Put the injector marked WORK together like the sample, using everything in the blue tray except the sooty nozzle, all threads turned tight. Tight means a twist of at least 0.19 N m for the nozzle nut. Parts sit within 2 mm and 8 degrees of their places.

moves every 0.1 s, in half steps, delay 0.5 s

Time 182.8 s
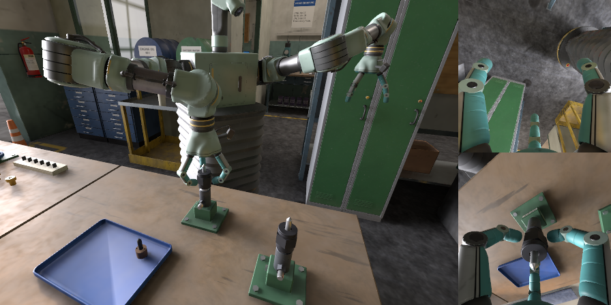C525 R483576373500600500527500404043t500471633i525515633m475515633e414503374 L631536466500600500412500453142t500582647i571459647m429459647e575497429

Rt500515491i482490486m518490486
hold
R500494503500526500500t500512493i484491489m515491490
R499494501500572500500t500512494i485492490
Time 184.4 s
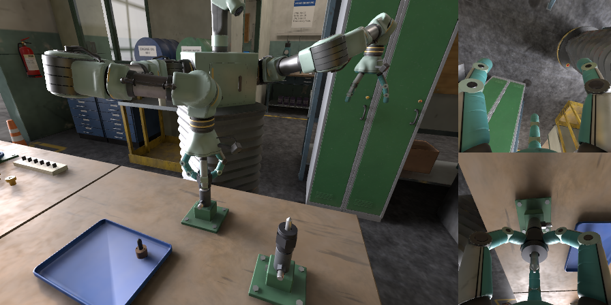C525 R483577373500600500413500450030t500476632i520511632m480511632e413509374 L631536466500600500412500453142t500582647i571459647m429459647e575497429

R500496503500654500500
R500496503500654500500
R500496503500654500500
R500496503500656500500i490493493m510492493
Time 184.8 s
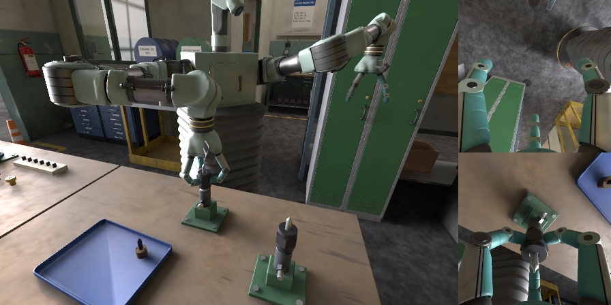C525 R483577373500600500406500535030t500476632i520511632m480511632e413514374 L631536465500600500412500453142t500582647i571459647m429459647e575497429

R500496503500656500500
R500494503500656500500
R500494503500656500500
R500496503500656500500
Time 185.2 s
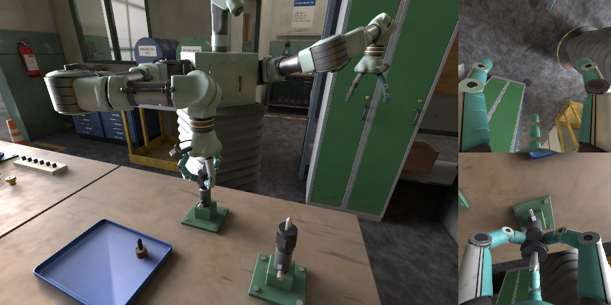C525 R483577373500600500467500594030t500476632i520511632m479511632e413518374 L631536466500600500412500453142t500582647i571459647m429459647e575497429

R500496503500656500500
R500496503500656500500
R500496503501630499500t500504498i494497497m505496497
R500496503500586500500t500499500i499500500m501500500
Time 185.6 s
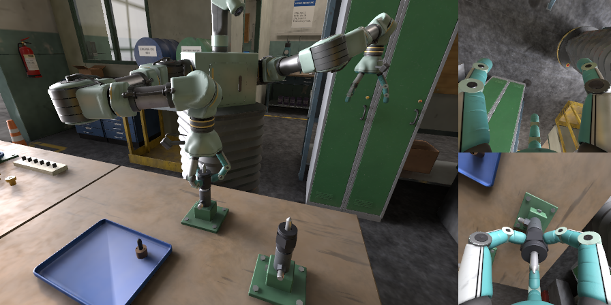C525 R483577373500600500552500586030t500476632i520511632m480511632e413523374 L631536466500600500412500453142t500582647i571459647m429459647e575497429

R500494503500542500500t500498500i501501500m499501500
Rt500497500i502501500m498501500
Rt500496500i503502500m497501500
Rt500495500i505503500m495502500
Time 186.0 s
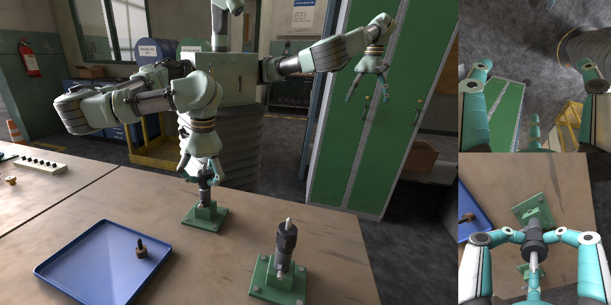C525 R483577373500600500599500514030t500476632i520511632m480511632e414529374 L631536466500600500412500453142t500582647i571459647m429459647e575497429

hold
Ri503502500m497502500
R500498503499492499500
R500498503499452499500
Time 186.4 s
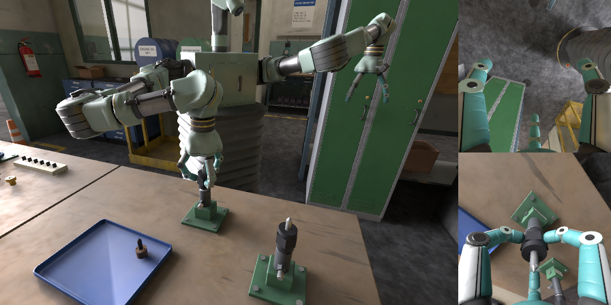C525 R483577373500600500599500487035t500474632i522512632m478513632e415532374 L631536466500600500412500453142t500582647i571459647m429459647e575497429

R499498501500404500500
R499498501500366500500
R500498503500350500500
R500498503500346500500
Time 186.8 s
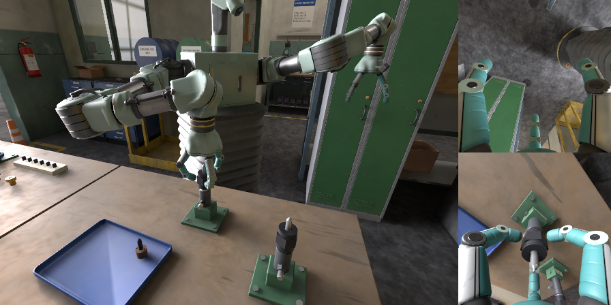C525 R483577373500600500599500487045t500469632i527515632m473515632e415532374 L631536466500600500412500453142t500582647i571459647m429459647e575497429

R500498503500346500500
R500496503500346500500
R500496503500346500500
R500496503500344500500
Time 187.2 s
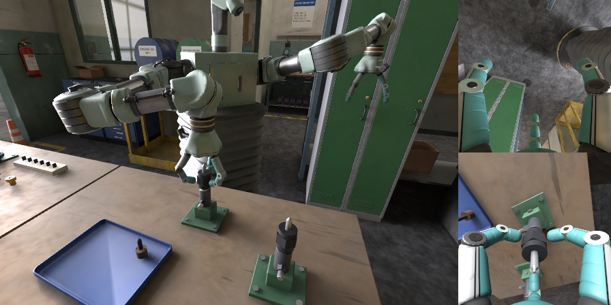C525 R483577373500600500592500538046t500469632i527515632m473515632e414529374 L631536466500600500412500453142t500582647i571459647m429459647e575497429

R497498503500344500500
R497498503500344500500
R499498501500346500500
R500496503499346499500
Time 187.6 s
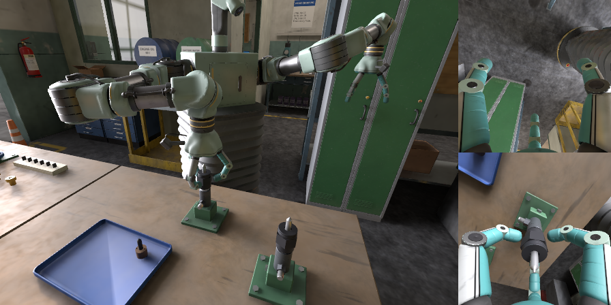C525 R483577373500600500530500596046t500469632i527515632m473515632e413523374 L631536466500600500412500453142t500582647i571459647m429459647e575497429

R500496503499346499500
R500496503500344500500
R499498501500344500500
R500498500500344500500
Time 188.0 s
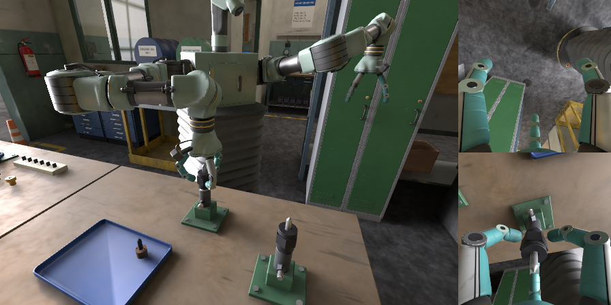C525 R483577373500600500445500583046t500469632i527515632m473515632e413518374 L631536466500600500412500453142t500582647i571459647m429459647e575497429

R500498503500344500500
R500498503500346500500e508468500
R500496503500346500500
R501496501499346499500
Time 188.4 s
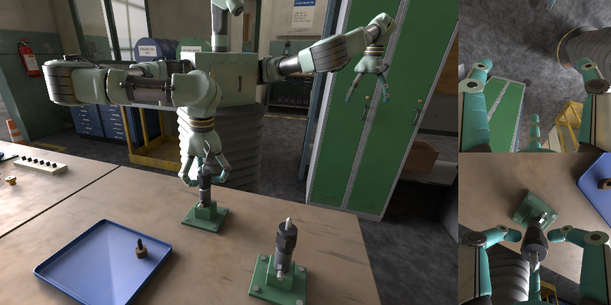C525 R483577373500600500401500511046t500469632i527515632m473515632e413513374 L631536466500600500412500453142t500582647i571459647m429459647e575497429

R501496501500344500500
R500498503500344500500
R500498503500352500500t500503500i496498500m504498500
R500498503500392500500t500509500
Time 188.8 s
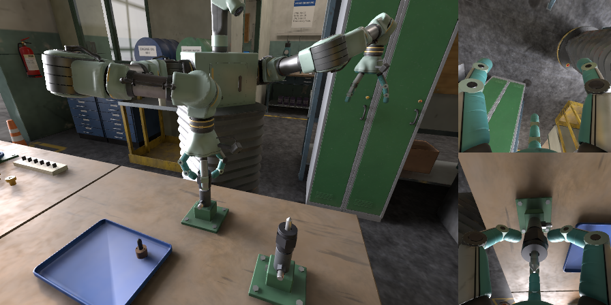C525 R483577373500600500428500430046t500469632i527515632m473515632e413509374 L631536466500600500412500453142t500582647i571459647m429459647e575497429

R500496503500436500500i496498500m504498500
Rt500505500i496498500m504498500
Rt500498500i496498500m504498500
R500498500i498499500m502499500
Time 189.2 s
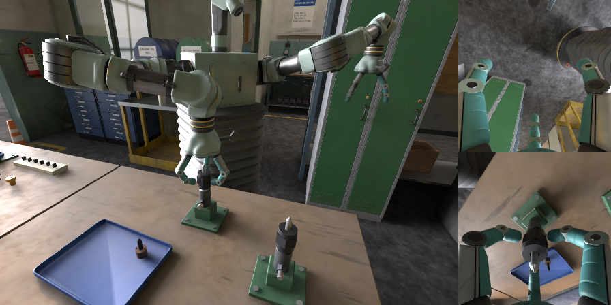C525 R483577373500600500508500400045t500469632i527515632m473515632e414504374 L631536466500600500412500453142t500582647i571459647m429459647e575497429

Rt500505497i492496496m507496496
Rt500512493i485491489m515491489
Rt500516491i480489485m520489485
R500496503500526500500t500514493i482490487m517490488
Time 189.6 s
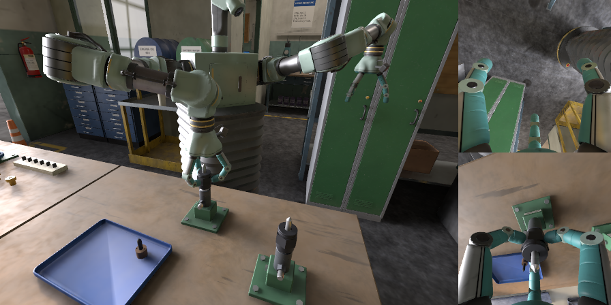C525 R483577373500600500545500410034t500476633i522513633m478513632e415502374 L631536466500600500412500453142t500582647i571459647m429459647e575497429

R500496503499572499500t500513493i483491488m516491489
R500496503499618499500t500512494i483491489m515491490
R500496503497644500500t500511494i484492490
R500496503500652500500i485492490m513491491
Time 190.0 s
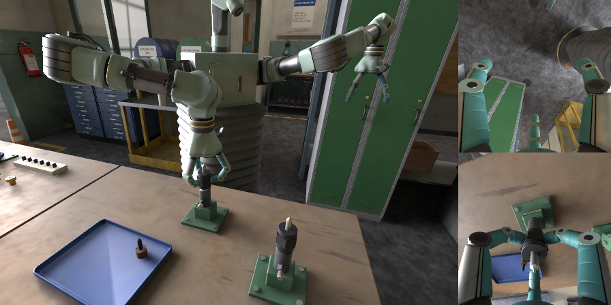C525 R483577373500600500545500411031t500476632i520511632m480511631e415502374 L631536466500600500412500453142t500582647i571459647m429459647e575497429

R500496503500654500500t500510495i485493491
R499496501500656500500i486493491m512492492
R499496501500656500500t500509495
R499496501500656500500i487493492
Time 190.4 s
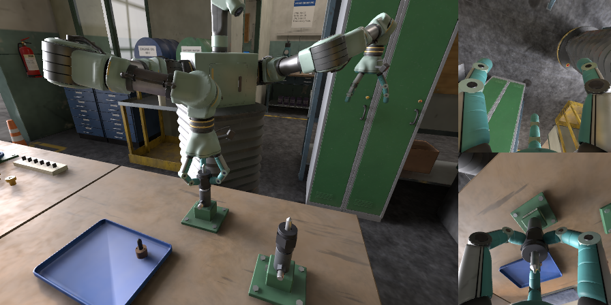C525 R483577373500600500505500400030t500477632i521511632m481512631e414504374 L631536466500600500412500453142t500582647i571459647m429459647e575497429

R499496501500656500500m511493493
R500496503499656501500i487494492e504522496
R500496503499656501500
R500496503500656500500
